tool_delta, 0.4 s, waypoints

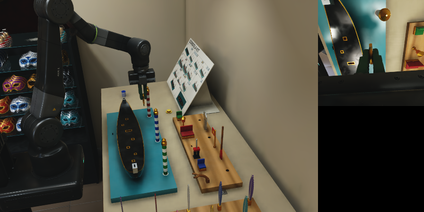R -101 632 1201, 0 100 0, 98 0 18, 7. Base. Camera 805, -2 50 87, 100 5 0

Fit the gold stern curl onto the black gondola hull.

R579439484500501500493
